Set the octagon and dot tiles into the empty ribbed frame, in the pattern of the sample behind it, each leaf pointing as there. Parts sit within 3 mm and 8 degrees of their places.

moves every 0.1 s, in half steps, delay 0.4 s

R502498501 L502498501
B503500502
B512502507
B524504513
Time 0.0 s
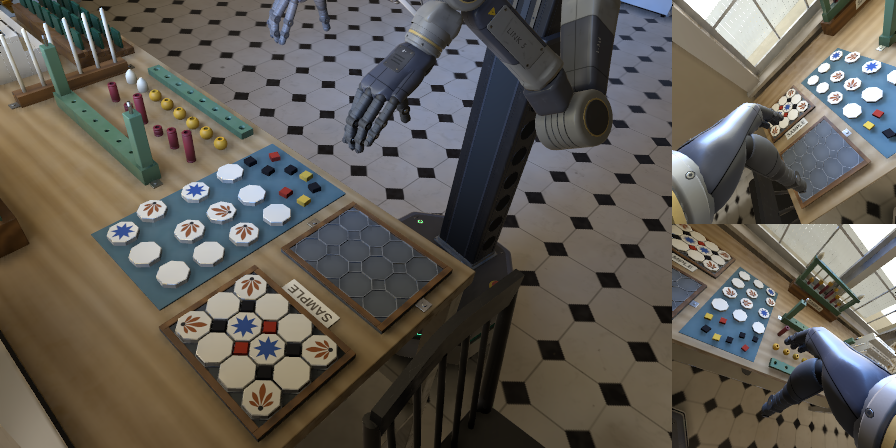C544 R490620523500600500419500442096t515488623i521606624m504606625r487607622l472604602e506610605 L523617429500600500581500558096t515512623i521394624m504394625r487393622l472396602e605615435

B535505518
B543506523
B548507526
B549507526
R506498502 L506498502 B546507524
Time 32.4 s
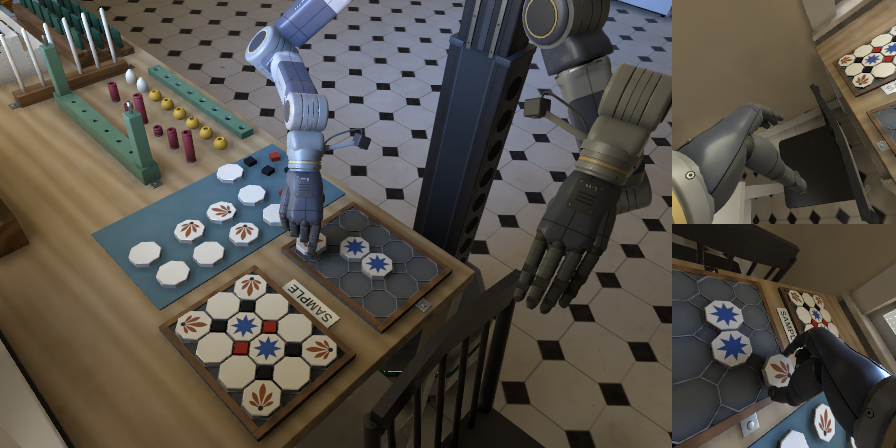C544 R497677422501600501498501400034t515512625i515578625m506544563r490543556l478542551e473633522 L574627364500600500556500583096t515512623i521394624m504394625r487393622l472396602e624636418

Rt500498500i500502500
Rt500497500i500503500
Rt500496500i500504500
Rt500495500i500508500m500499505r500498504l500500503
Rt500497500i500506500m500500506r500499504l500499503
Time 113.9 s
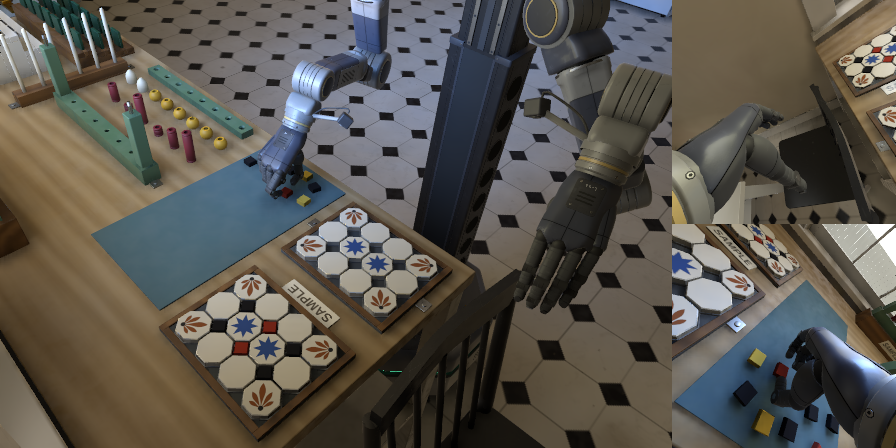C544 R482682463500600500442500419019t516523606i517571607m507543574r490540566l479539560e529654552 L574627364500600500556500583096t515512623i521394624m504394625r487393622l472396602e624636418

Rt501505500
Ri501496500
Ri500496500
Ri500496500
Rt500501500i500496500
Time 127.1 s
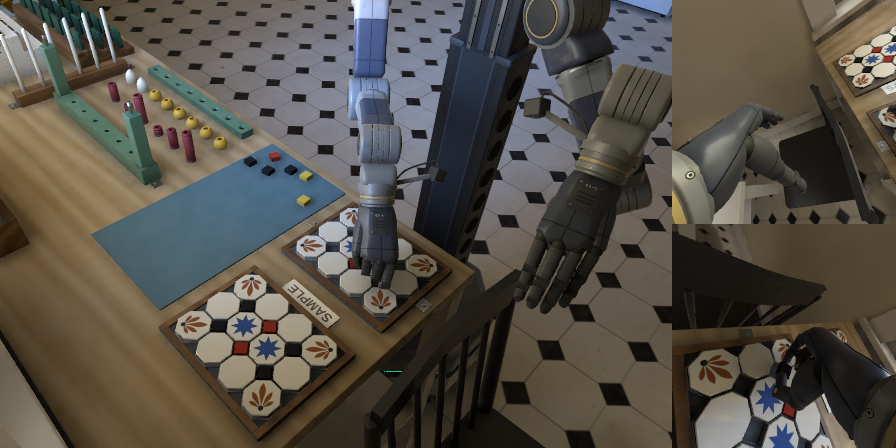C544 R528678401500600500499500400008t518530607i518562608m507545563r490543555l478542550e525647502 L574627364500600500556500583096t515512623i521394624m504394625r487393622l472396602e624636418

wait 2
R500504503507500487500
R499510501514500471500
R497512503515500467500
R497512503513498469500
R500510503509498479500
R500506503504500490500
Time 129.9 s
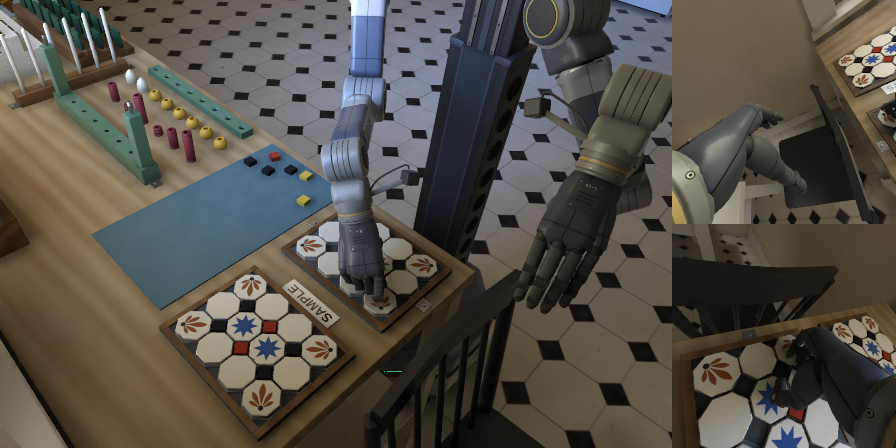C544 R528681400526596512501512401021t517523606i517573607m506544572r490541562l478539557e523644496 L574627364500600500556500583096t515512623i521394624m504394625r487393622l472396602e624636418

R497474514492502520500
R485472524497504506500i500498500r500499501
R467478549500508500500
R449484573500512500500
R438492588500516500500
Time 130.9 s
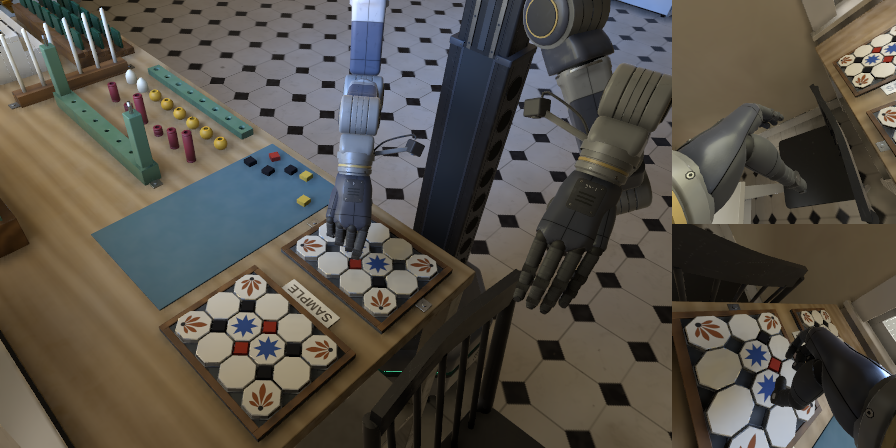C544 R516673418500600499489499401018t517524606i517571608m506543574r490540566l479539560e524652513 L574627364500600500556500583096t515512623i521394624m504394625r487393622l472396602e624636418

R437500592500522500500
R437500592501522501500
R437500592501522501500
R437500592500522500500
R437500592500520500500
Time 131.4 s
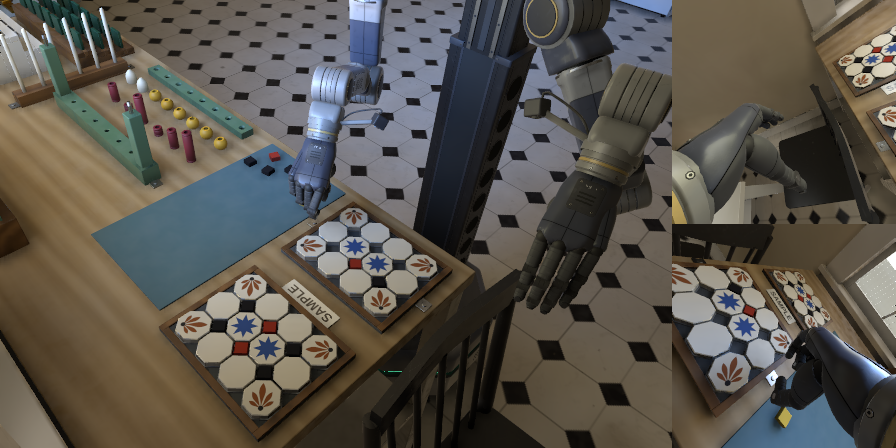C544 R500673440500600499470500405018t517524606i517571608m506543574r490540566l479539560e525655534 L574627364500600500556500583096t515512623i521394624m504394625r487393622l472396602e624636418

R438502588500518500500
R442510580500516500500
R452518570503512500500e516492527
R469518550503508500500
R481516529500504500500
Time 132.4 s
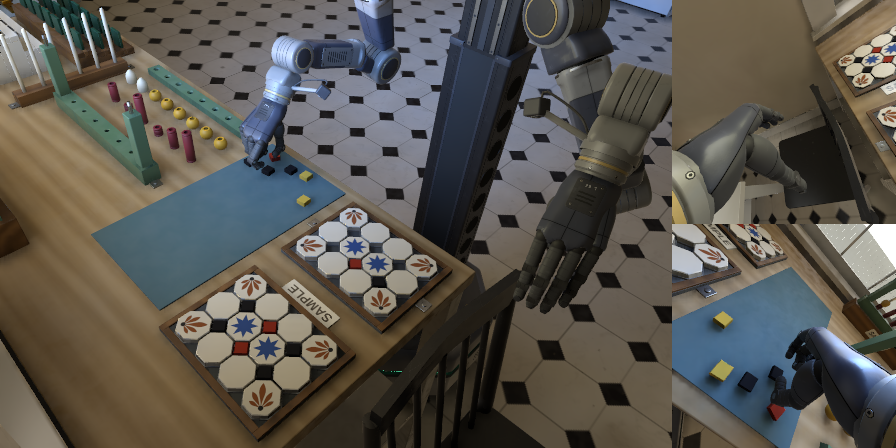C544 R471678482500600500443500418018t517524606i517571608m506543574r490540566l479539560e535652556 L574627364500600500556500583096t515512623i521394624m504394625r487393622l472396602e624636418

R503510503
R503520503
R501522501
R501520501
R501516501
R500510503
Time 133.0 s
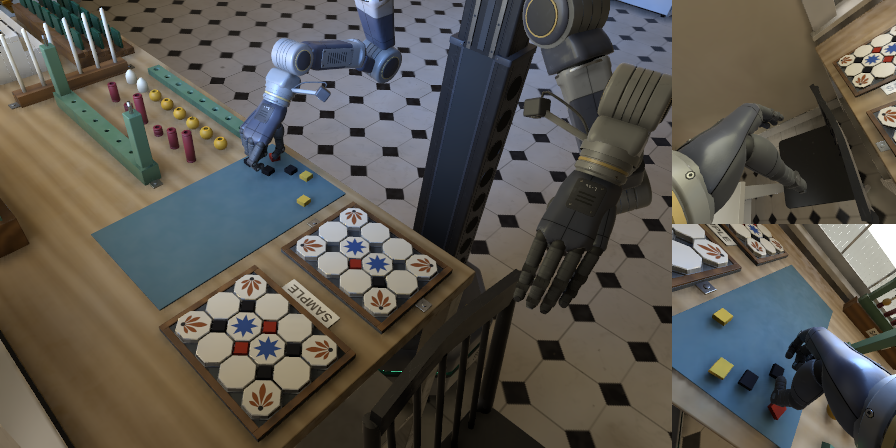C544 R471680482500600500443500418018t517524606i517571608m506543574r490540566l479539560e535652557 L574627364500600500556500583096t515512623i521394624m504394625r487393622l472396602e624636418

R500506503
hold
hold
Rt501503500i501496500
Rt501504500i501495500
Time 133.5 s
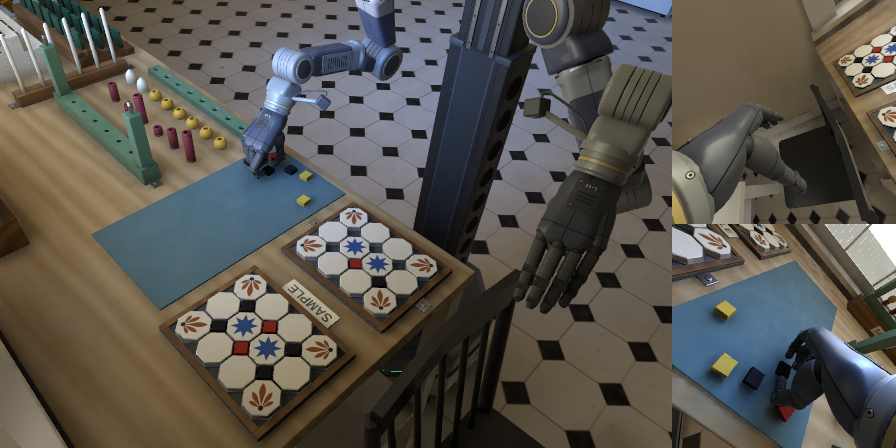C544 R471684482500600500443500418018t517524606i517571608m506543574r490540566l479539560e536651559 L574627364500600500556500583096t515512623i521394624m504394625r487393622l472396602e624636418

Ri501495500
Rt500503500i500495500
Ri500495500
Rt500502500i500495500
Rt500503500i501495500
Rt500503500i501495500
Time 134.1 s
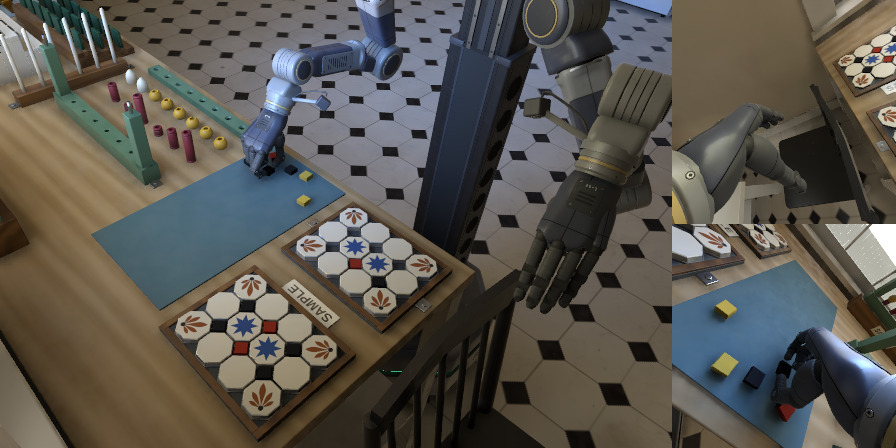C544 R471684482500600500443500418013t518527606i518566608m506543574r490540566l479539560e536651559 L574627364500600500556500583096t515512623i521394624m504394625r487393622l472396602e624636418

Rt500501499i500498498
Rt500503498i500496497m500501498r500500498l500501498
R501498501500498500500t501506497i501494496m501500497r500500497l501500497
R501482501r500500497l501500497
R504464496500496500500t500506497i501492497m500500497r500500497l501500497
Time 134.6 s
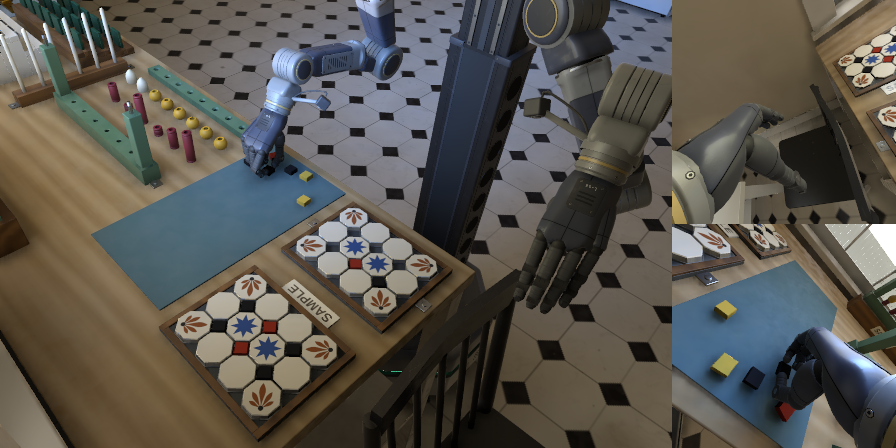C544 R471684482500600500443500418008t517529607i518561609m506543573r490540566l479539560e536651559 L574627364500600500556500583096t515512623i521394624m504394625r487393622l472396602e624636418

R519454468500490500500m500500497r500500497
R536454440500484500500m500500497r500500497l500500498
R548470421500478500500m500500497r500500497l500500498
R556488413500474500500
R559496410500472500500m500500497r500501498l500501498
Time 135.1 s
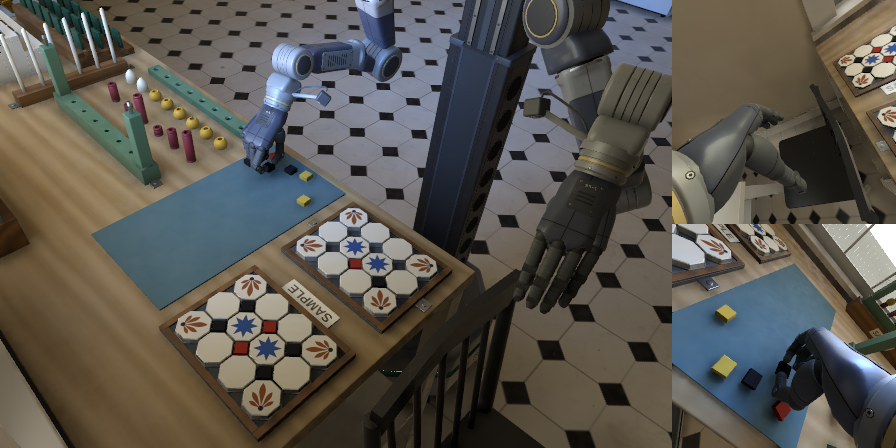C544 R471681482500600500444500417007t518530607i518562608m507543571r490540563l479539557e535651558 L574627364500600500556500583096t515512623i521394624m504394625r487393622l472396602e624636418

R558498408499472499500
R558498408499470499500
R556500410500470500500m500501498r499501498l500501499
R556500410499472501500
R556502410497474500500
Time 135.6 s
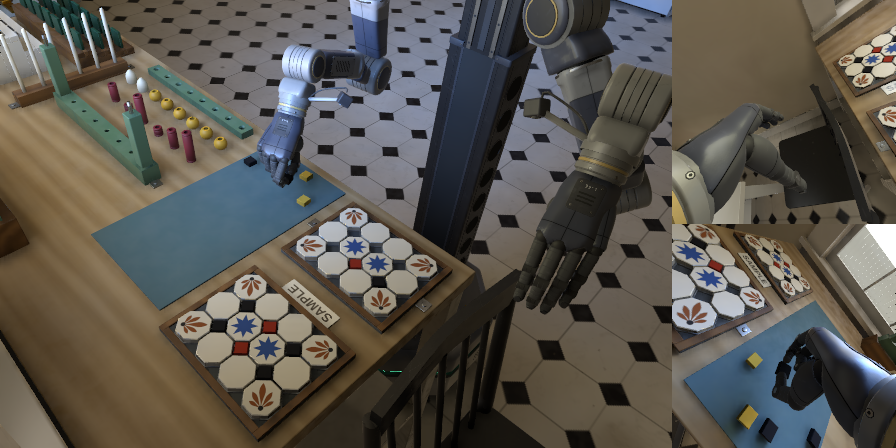C544 R485674460500600501463501407008t518530607i518562609m506543566r490540558l479540553e528655545 L574627364500600500556500583096t515512623i521394624m504394625r487393622l472396602e624636418

R551508418499478499500m500501499r500502499l500501499
R542514433499484499500
R530516454497490500500
R518514476497494500500
R505508491
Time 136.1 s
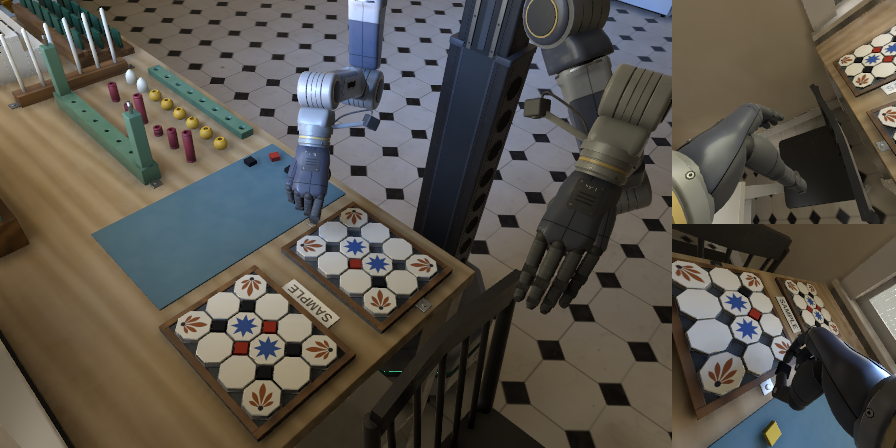C544 R500674434500600501489501401008t518530607i518562609m507544563r490541556l478541552e524655526 L574627364500600500556500583096t515512623i521394624m504394625r487393622l472396602e624636418

R501502499
hold
hold
hold
hold
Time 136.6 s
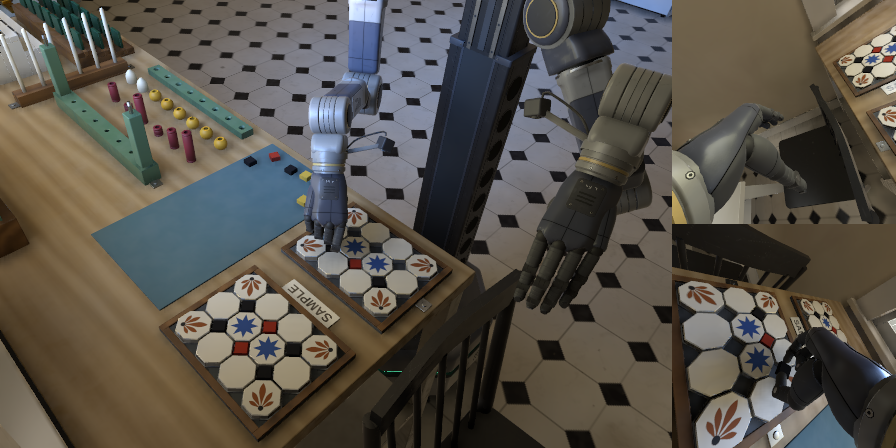C544 R508678422500600500499500400008t518530607i518562609m506545562r490543556l478542551e523653518 L574627364500600500556500583096t515512623i521394624m504394625r487393622l472396602e624636418

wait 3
R497504503505498486500
R497510503514498471500e498490465
R496514502515500467500
R499514501513500469500
R497510503509500479500
R500504503504500490500
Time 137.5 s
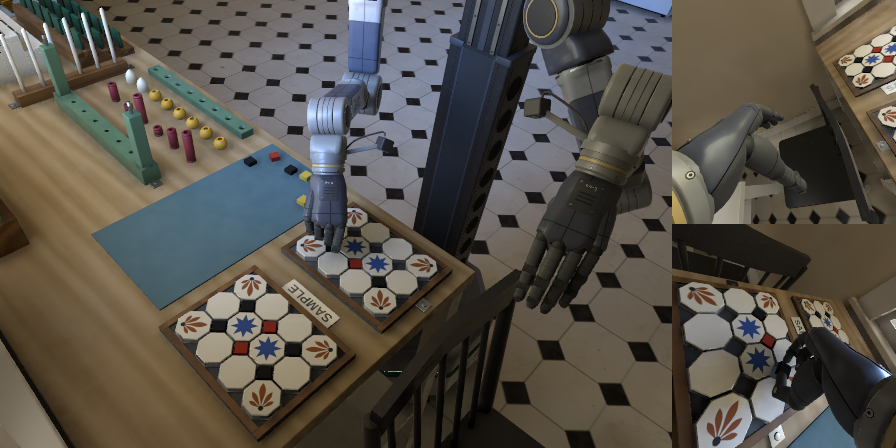C544 R508678422504600502499502400008t518530607i518562609m506545562r490543556l478542551e522653517 L574627364500600500556500583096t515512623i521394624m504394625r487393622l472396602e624636418

R500502503
R500502503
R499502501
R496502499
hold
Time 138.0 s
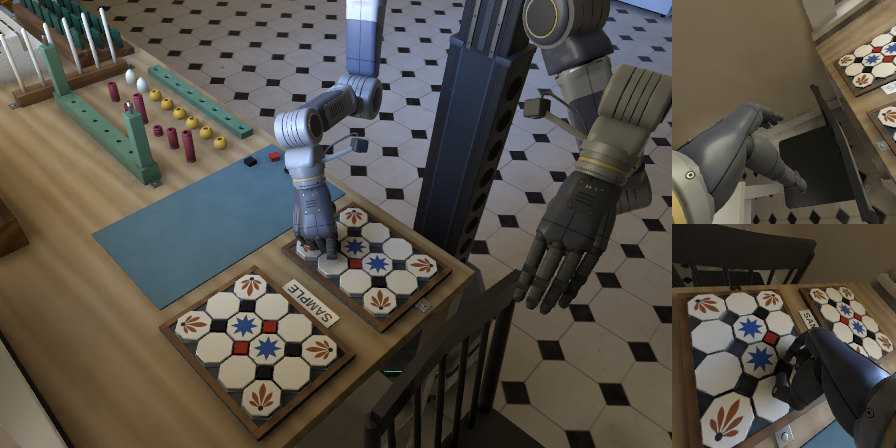C544 R508681422527596512501512401008t518530607i518562609m506545562r490543556l478542551e521651510 L574627364500600500556500583096t515512623i521394624m504394625r487393622l472396602e624636418

R494502500t499505497i501494497
Rt500502499i501498499
R497502503500500500500t500499500i500501500
Rt500498500i500502500
R499500501t500496500i499504500
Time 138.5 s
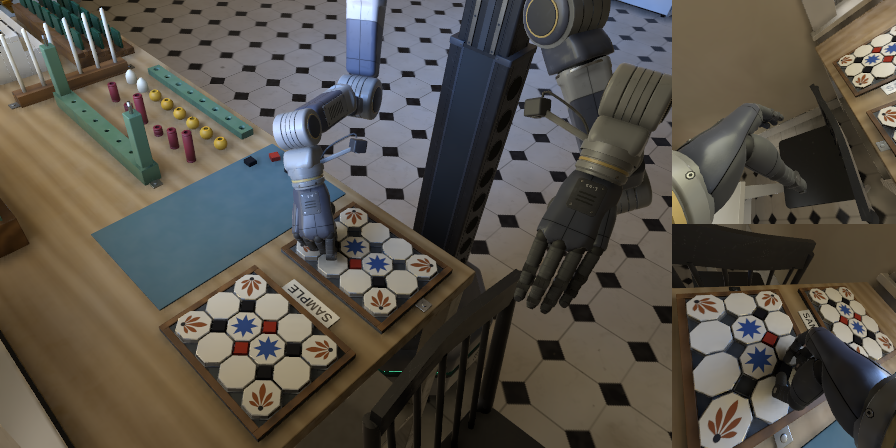C544 R507681422527596512501512401008t518530607i518561608m506545562r490543556l478542551e521651510 L574627364500600500556500583096t515512623i521394624m504394625r487393622l472396602e624636418

Rt500495500i499506500
Rt499495500i498511500m500499505r500498504l500498503
Rt499497499i499510500m500498507r500499504l500499503
Rt499499499i499508500m500499508r500498507l501498506
Ri499505501m500500506r500500504l501500504
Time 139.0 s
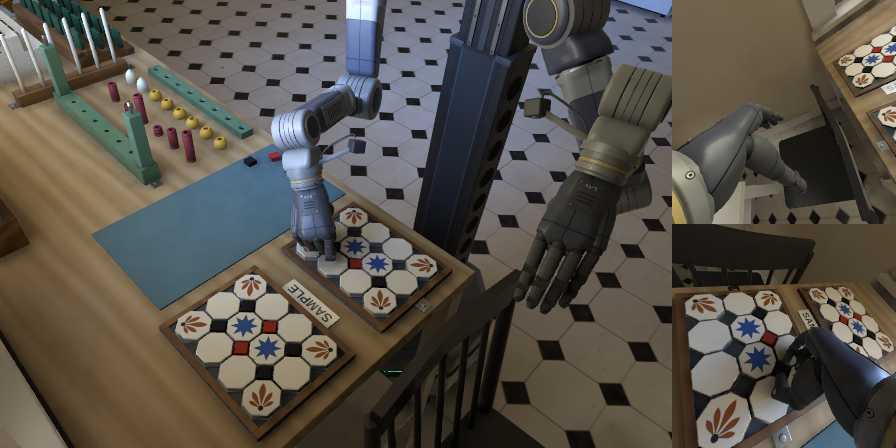C544 R507682422527596512501512401010t518528607i518562608m506545562r490543556l478542551e521650509 L574627364500600500556500583096t515512623i521394624m504394625r487393622l472396602e624636418

R500500503500500503500m500500505r500500504l500500503
R503496503493500516500i499502501r500500502l500500502
R506490506486500529500i500501501r500500502
R507482507484500534500i500498501
R504478507485500533500i500496500r500499501l500500501
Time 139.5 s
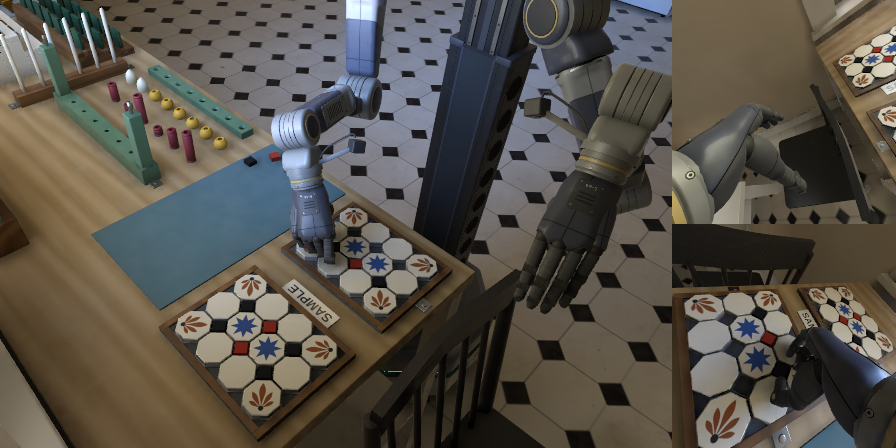C544 R507681421527596512501512401020t517523607i517573607m506544571r490541562l478540556e521650509 L574627364500600500556500583096t515512623i521394624m504394625r487393622l472396602e624636418

R499474510492502520500r500499501
R488472521497506506500l501499501
R470478546500512500500i500499500r500500501
R452484570500520500500
R444492585500524500500
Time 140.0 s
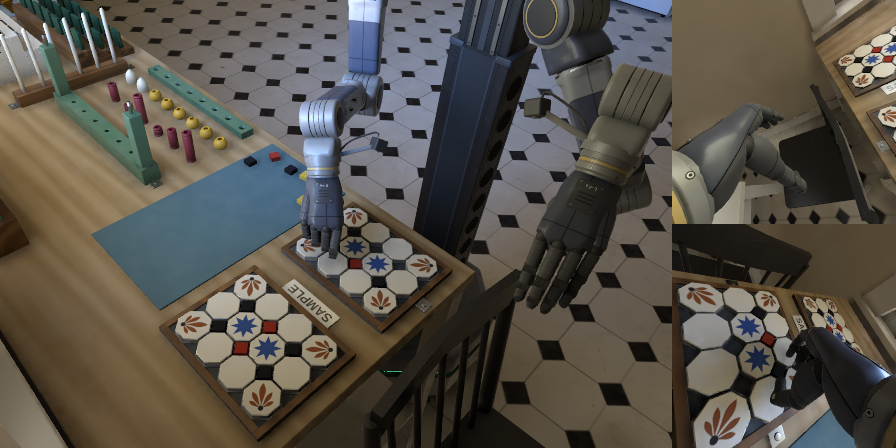C544 R507679422503600501499501400020t517523606i516573608m506543574r490541565l478540559e523653517 L574627364500600500556500583096t515512623i521394624m504394625r487393622l472396602e624636418

R440496589500528500500
R440498589500532500500
R440500589501532501500
R440500589503532500500
R440500589501534499500
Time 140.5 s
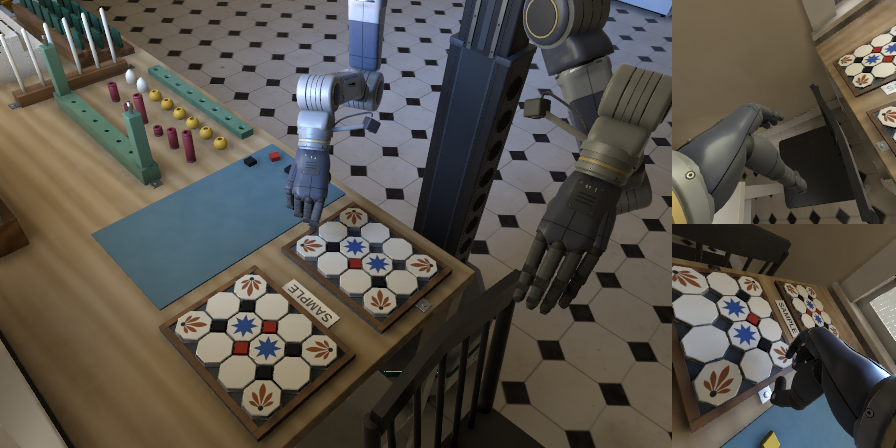C544 R499673433500600500488500401019t517523606i517571608m506543574r490540566l479539560e524655527 L574627364500600500556500583096t515512623i521394624m504394625r487393622l472396602e624636418

R440500589500534500500
R440500589500532500500
R440500589500530500500
R442504586501528501500
R448512577501524501500
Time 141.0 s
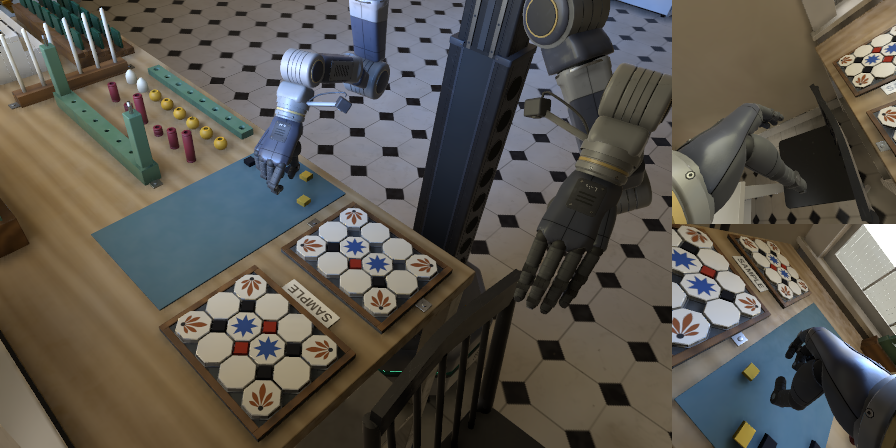C544 R481673460500600500455500411019t517523606i517571608m506543574r490540566l479539560e528655543 L574627364500600500556500583096t515512623i521394624m504394625r487393622l472396602e624636418

R455516565500518500500
R468518547500512500500
R482516527501506501500
R493510513
hold
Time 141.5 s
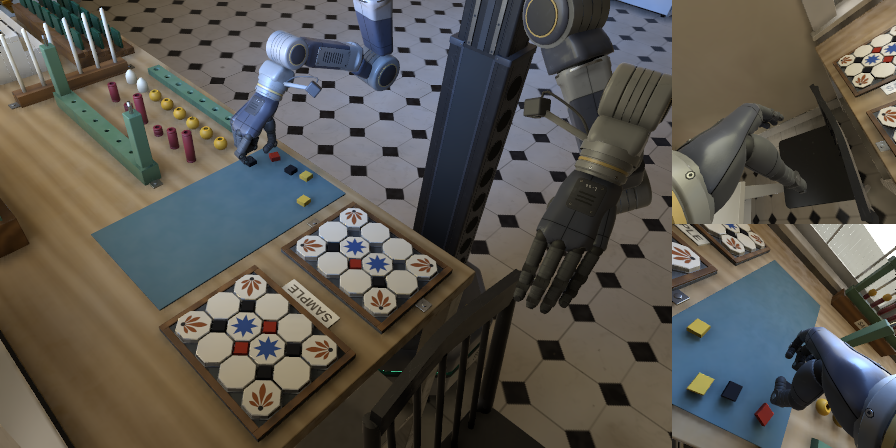C544 R465675483500600500433500426019t517523606i517571608m506543574r490540566l479539560e534653551 L574627364500600500556500583096t515512623i521394624m504394625r487393622l472396602e624636418

hold
hold
hold
hold
hold
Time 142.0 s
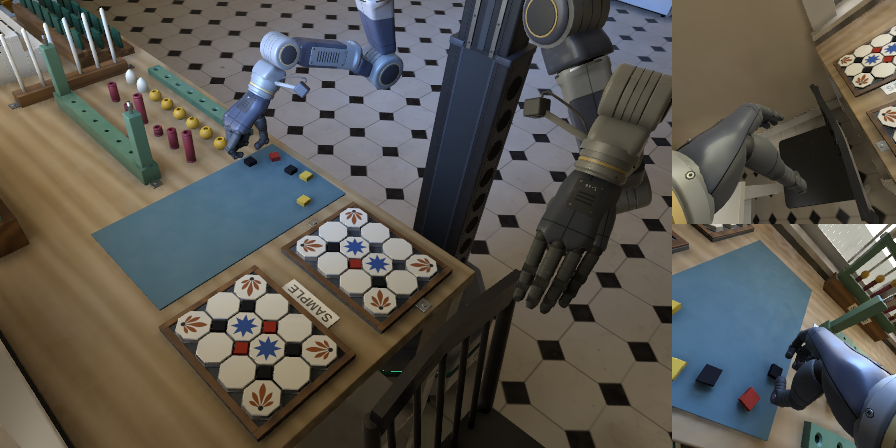C544 R460678490500600501428500430019t517523606i517571608m506543574r490540566l479539560e536653552 L574627364500600500556500583096t515512623i521394624m504394625r487393622l472396602e624636418

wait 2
R503510500499498499500e496498510
R503520500499496499500e499498516
R503524503e503498511
R501522501500498500500
R501516501
R501510501
hold
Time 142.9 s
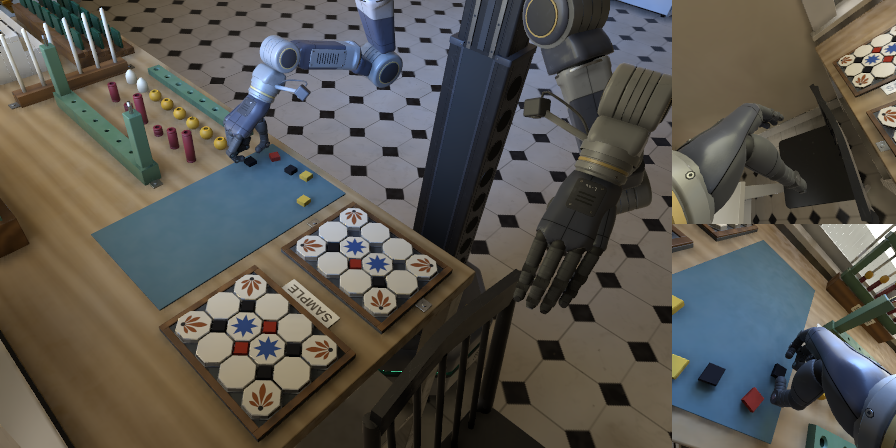C544 R460681489500600500430500429019t517523606i517571608m506543574r490540566l479539560e535652554 L574627364500600500556500583096t515512623i521394624m504394625r487393622l472396602e624636418

hold
Rt501504500i501495500
hold
Rt501504500i501495500
Ri500495500
Rt500502500i500495500
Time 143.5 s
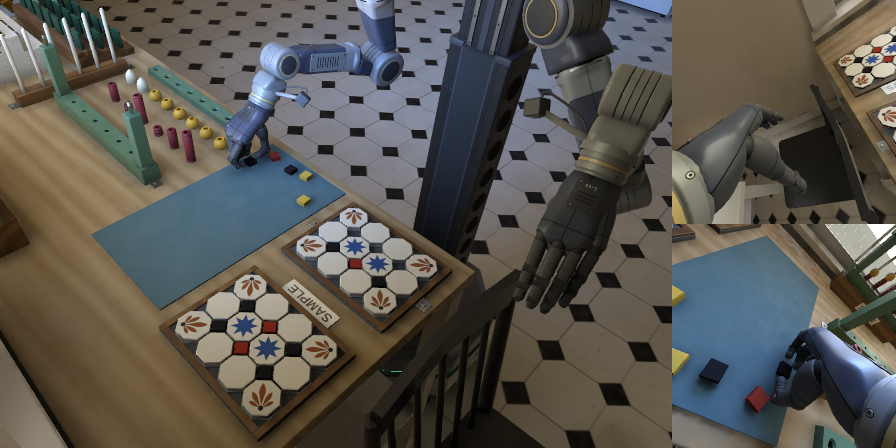C544 R460684489500600500430500428019t517523606i517571608m506543574r490540566l479539560e536652555 L574627364500600500556500583096t515512623i521394624m504394625r487393622l472396602e624636418

Rt500502500i501495500
Rt500503500i501495500
Rt500501500i500499500
Rt500502498i500497498r500500499
Rt500504498i501495497m500500497r500500497l500500498
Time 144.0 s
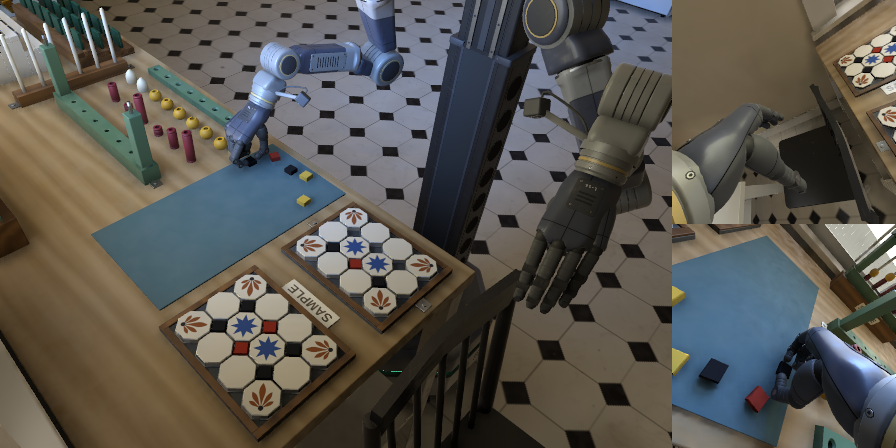C544 R460684489500600500430500428010t518528607i518563608m507543574r490540566l479539560e536652555 L574627364500600500556500583096t515512623i521394624m504394625r487393622l472396602e624636418

R500498503t500506497i501493496
R501484501m500500497r500500497l501500497
R504468496499498501500t500505497m500500497r500500497
R524456478500494500500m500500497r500500497l501501497
R544454457500488500500m500500497r500500497
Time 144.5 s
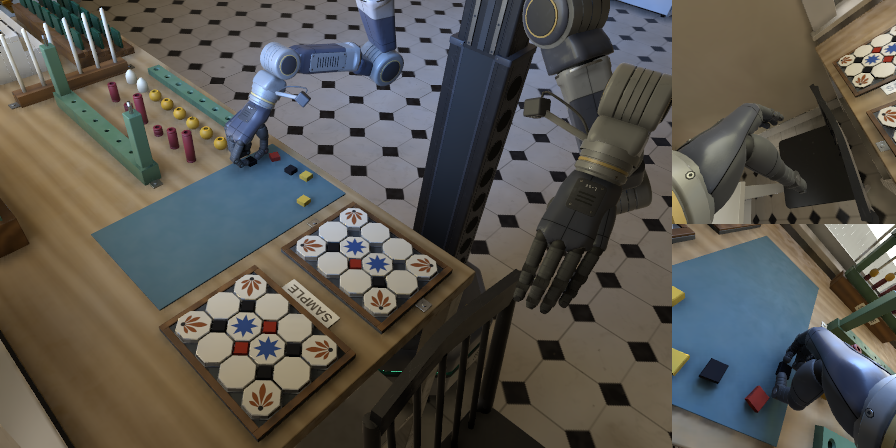C544 R460684489500600500430500428008t518529607i518561608m507543573r490540565l479539559e536652555 L574627364500600500556500583096t515512623i521394624m504394625r487393622l472396602e624636418

R561468442500484500500
R569486433500482500500m500500497r500501497l500500498
R574496429500482500500
R574498429499480499500
R574500429499478499500m500501498r499501498l500501498
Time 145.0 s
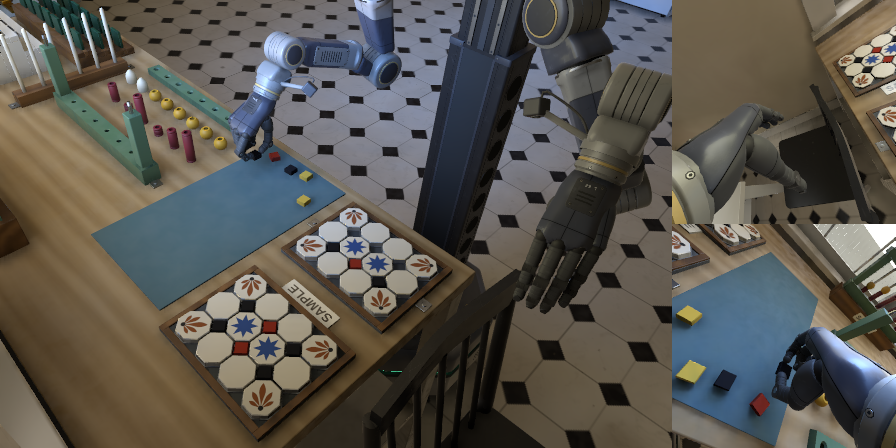C544 R465675484500600500434500425008t518530607i518561608m507543568r490540560l479540555e534653553 L574627364500600500556500583096t515512623i521394624m504394625r487393622l472396602e624636418

R574500429500478500500
R574500429500476500500
R574498429499476499500m500501499r500502499l500501499
R574498429499476499500
R574498429500478500500
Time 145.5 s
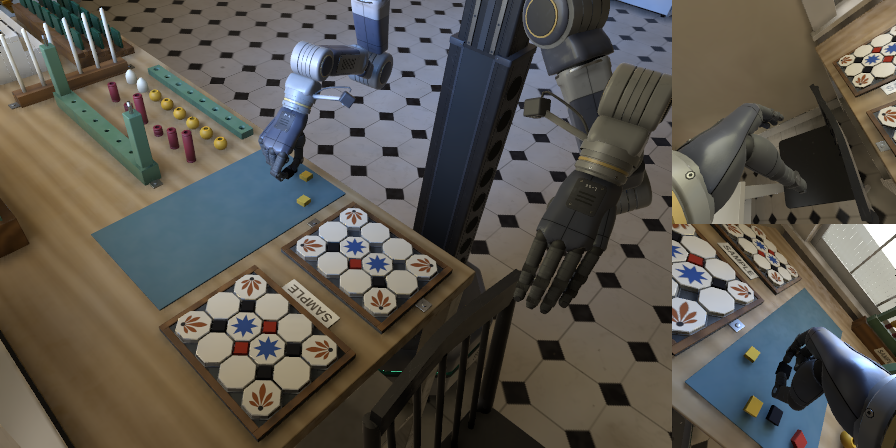C544 R483674467500600500447500415008t518530607i518561608m507544565r490541558l479540553e529654551 L574627364500600500556500583096t515512623i521394624m504394625r487393622l472396602e624636418

R574498429500478500500
R574500429499476499500
R572500431499478499500
R572498431497480500500
R574498429497480500500
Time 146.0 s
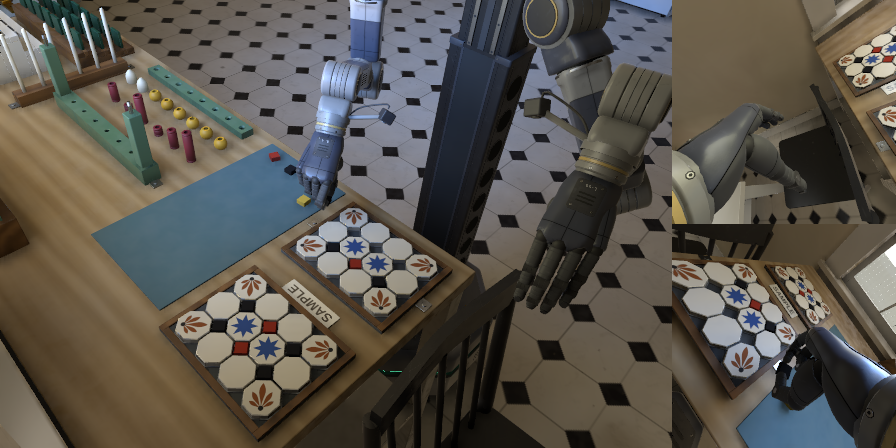C544 R506674444500600501469500405009t518530607i518561608m507545563r490543556l478542551e525656538 L574627364500600500556500583096t515512623i521394624m504394625r487393622l472396602e624636418

R572502431499482499500e511486436
R564508439500486500500
R553514451500488500500
R535516467499492499500
R519514483
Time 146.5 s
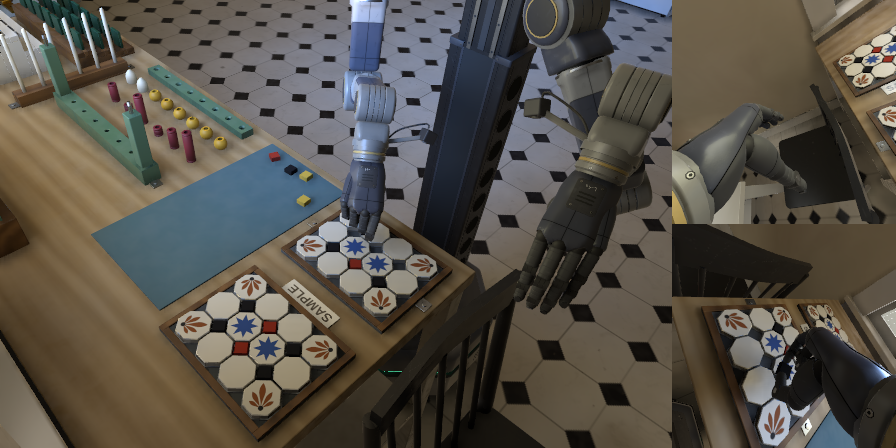C544 R526674424500600500489500401009t518530607i518561608m507545563r490543556l478542551e524654521 L574627364500600500556500583096t515512623i521394624m504394625r487393622l472396602e624636418

R510508496
hold
hold
R499498501
hold
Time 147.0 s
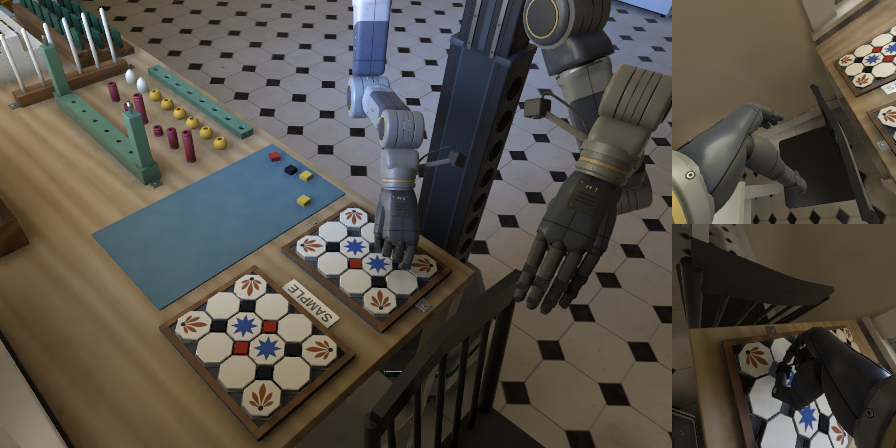C544 R538678411500600501499501400009t518530607i518561608m507545563r490543556l478542551e526651510 L574627364500600500556500583096t515512623i521394624m504394625r487393622l472396602e624636418

hold
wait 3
R500506503505498486500
R499512501512496473500
R496512502513498469500
R497512503512498470500
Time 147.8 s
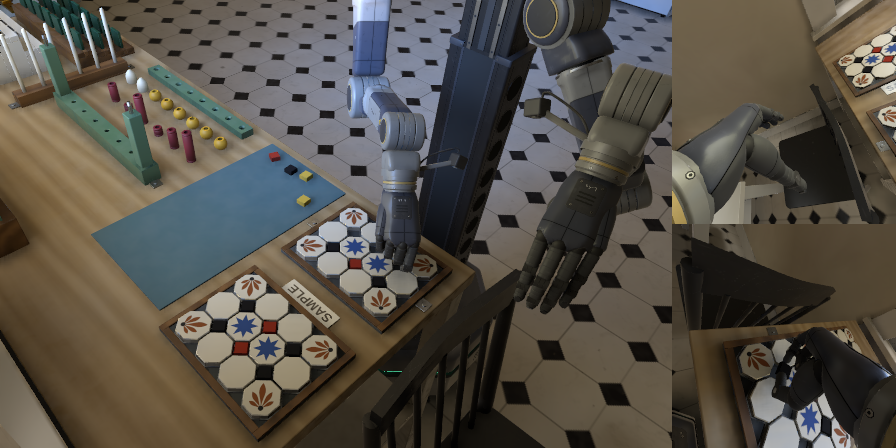C544 R539678411501600500498500400009t518530607i518561608m507545563r490543556l478542551e526651510 L574627364500600500556500583096t515512623i521394624m504394625r487393622l472396602e624636418

R500510503509498479500
R500504503504500490500
R500502503501500496500
hold
R499502501
